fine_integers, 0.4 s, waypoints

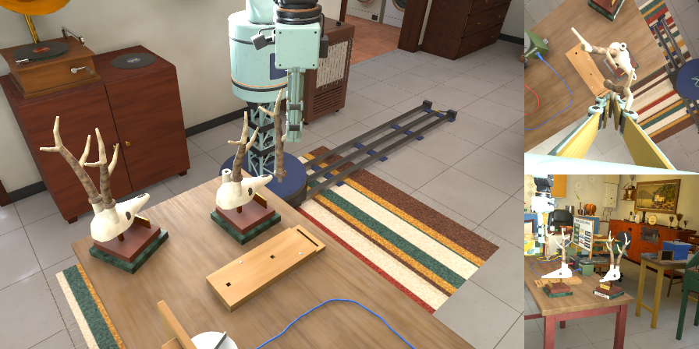R 823 -569 308, 2 0 -100, -75 66 -1, 9. Camera 1366 -1094 746, -63 50 -60, 63 78 -1
82259,-56881,30784,-12818,28469,-61,935

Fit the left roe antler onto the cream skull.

72889,-58817,33438,-18697,25102,429,33
